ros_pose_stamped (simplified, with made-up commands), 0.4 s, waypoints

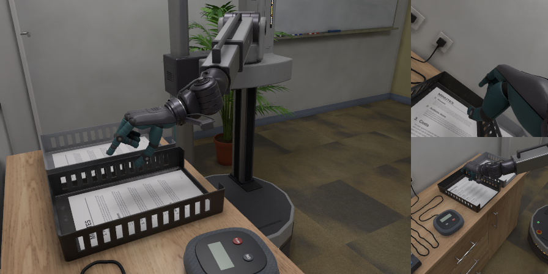R 555 -621 894, 0 -58 -81, 0 -81 58, 32, tips 15 13 123, 15 82 123, 6 36 87, -9 31 79, -18 32 70. Camera 1230 -770 1216, -82 42 -39, 46 89 -1
pose: {position: {x: 0.5553, y: -0.6205, z: 0.8941}, orientation: {x: 0.953, y: -0.001, z: -0.002, w: 0.304}}
gripper: {position: 0.0315}
thumb: {thumb_x: 0.0147, thumb_y: 0.0126, thumb_z: 0.1227}
index: {index_x: 0.0150, index_y: 0.0821, index_z: 0.1227}
middle: {middle_x: 0.0064, middle_y: 0.0362, middle_z: 0.0868}
ring: {ring_x: -0.0088, ring_y: 0.0314, ring_z: 0.0787}
little: {little_x: -0.0182, little_y: 0.0319, little_z: 0.0701}

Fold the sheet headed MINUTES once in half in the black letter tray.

pose: {position: {x: 0.5562, y: -0.5990, z: 0.8550}, orientation: {x: 0.997, y: -0.004, z: -0.005, w: 0.082}}
gripper: {position: 0.0331}
thumb: {thumb_x: 0.0149, thumb_y: 0.0122, thumb_z: 0.1220}
index: {index_x: 0.0149, index_y: 0.0830, index_z: 0.1226}
middle: {middle_x: 0.0064, middle_y: 0.0362, middle_z: 0.0870}
ring: {ring_x: -0.0088, ring_y: 0.0314, ring_z: 0.0784}
little: {little_x: -0.0181, little_y: 0.0327, little_z: 0.0707}
